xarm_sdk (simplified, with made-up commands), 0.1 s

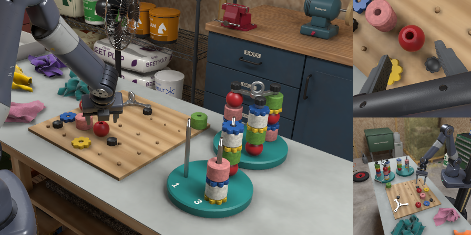R 440 246 92, 16 58 -80, 97 -26 0, 67. Base. Camera 49 -909 719, 43 78 -45, 88 -47 4
arm.set_servo_cartesian([439.8, 245.8, 91.6, 179.7, -36.8, 75.0])
arm.set_gripper_position(519)
base.move(0.0, 0.0, 0.0)

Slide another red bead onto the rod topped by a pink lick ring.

arm.set_servo_cartesian([440.4, 248.4, 87.1, 179.7, -36.8, 75.0])
base.move(0.0, 0.1, 0.0)
